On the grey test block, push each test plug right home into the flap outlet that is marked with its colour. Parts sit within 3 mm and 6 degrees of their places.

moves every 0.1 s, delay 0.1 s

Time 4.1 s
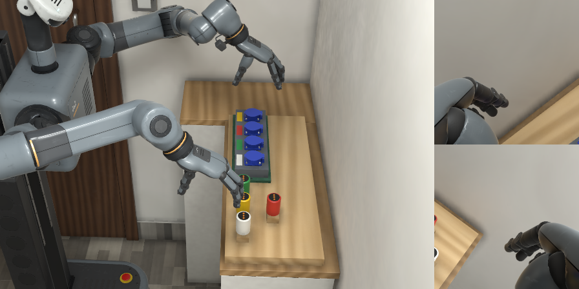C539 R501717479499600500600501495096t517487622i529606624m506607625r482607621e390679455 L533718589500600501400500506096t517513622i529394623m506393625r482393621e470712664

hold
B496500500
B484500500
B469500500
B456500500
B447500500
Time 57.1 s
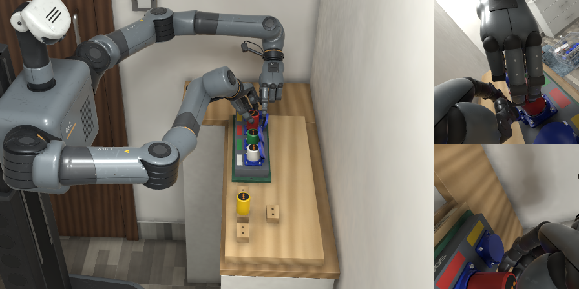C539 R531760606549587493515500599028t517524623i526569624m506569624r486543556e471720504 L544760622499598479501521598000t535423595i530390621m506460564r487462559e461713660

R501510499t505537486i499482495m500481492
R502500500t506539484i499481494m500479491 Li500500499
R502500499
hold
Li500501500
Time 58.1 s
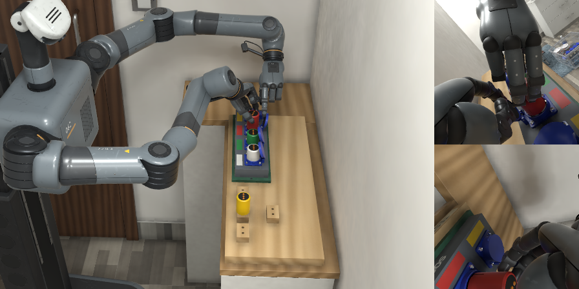C539 R531760606548587493515500599028t517525623i525569624m506569624r486543556e471720504 L544760621499598479501521598000t535423595i529391620m506460564r487462559e461713660

hold
R501501500t506537485m500480492
R500503500499500500500t505530490i499485496m500484494
R500506500i499486496
R500508500t505533488i499484495m500482493 Li500500501
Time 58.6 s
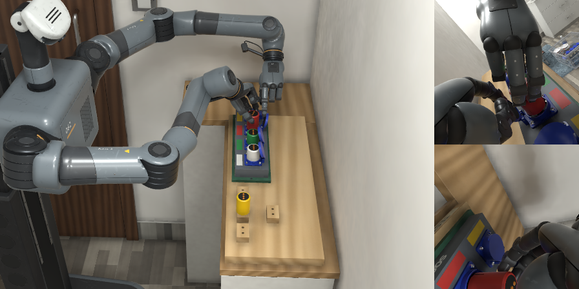C539 R531760606548587492515501599028t517524623i525569624m506569624r486543556e471720504 L544760621499598479501521598000t535423595i529391620m506460564r487462559e461713660

R501510499t505537485i499482494m500481492
R501500500t506539484i499481494m500480491 Li500499500
hold
Li500499500
hold
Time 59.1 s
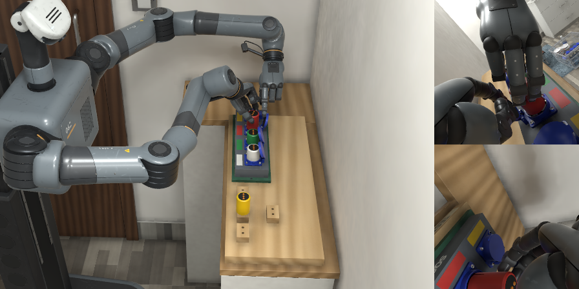C539 R531760606548587492515501599028t517524623i525568624m506569624r486543556e471720504 L545760622499598479501521598000t535423595i530390621m506460564r487462559e461713660

R500501499
Li500498499
Rt505532489i499485496m500483494
R501500499500500501500t505533487i499484495m500483493
R501498499t505537485i499482494m500481492
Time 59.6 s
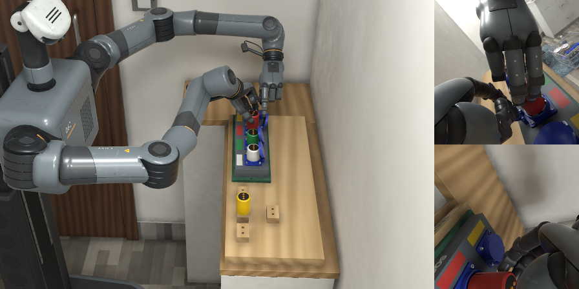C539 R531760606548587492515501599028t517524623i525569624m506569624r486543556e471720504 L544760622499598479501521598000t535423595i530389621m506460564r487462559e461713660

R501499500501500501500
R500501500501500501500t504529490i499486496m500485494
R499504500t504528491i499487496
R499506500 Li500501500
R500508500t504532489i499485496m500483494
